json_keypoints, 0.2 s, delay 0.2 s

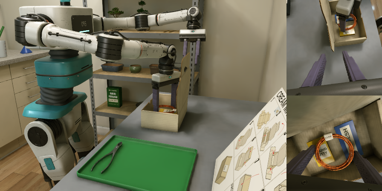R 517 -15 50, -1 0 -100, -60 -80 0, 102. L 617 181 228, -3 -48 -88, -99 12 -3, 45. Base. Camera 626 -1027 454, -19 93 -32, 98 20 -1
{"right": {"points": [517.6, -15.3, 169.7, 553.3, 33.9, 49.5, 480.1, -63.9, 49.8]}, "left": {"points": [620.3, 238.2, 333.4, 584.4, 184.8, 226.9, 649.4, 177.3, 228.9]}, "base": [0.0, 0.0, 0.000]}

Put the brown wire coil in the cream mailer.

{"right": {"points": [516.9, -14.9, 153.3, 556.7, 37.9, 33.1, 476.8, -68.7, 33.6]}, "left": {"points": [620.0, 238.3, 333.4, 584.1, 184.9, 227.0, 649.1, 177.4, 229.0]}, "base": [0.0, 0.1, 0.000]}
